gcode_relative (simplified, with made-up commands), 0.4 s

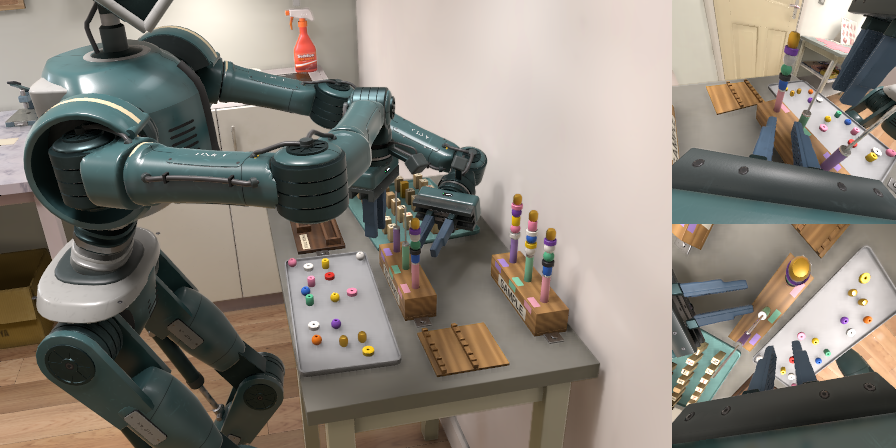R 421 -28 929, 0 0 -100, -40 -92 0, 23. L 508 -17 879, -44 -83 -35, -88 47 0, 22. Base. Camera 423 -1051 1478, -6 88 -47, 100 4 -6

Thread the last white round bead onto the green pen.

T1 G91 G1 X-25.8 Y63.2 Z-52.0 A-0.1 B-0.1 C13.8 S26.2
T2 G91 G1 X-16.4 Y16.6 Z-0.7
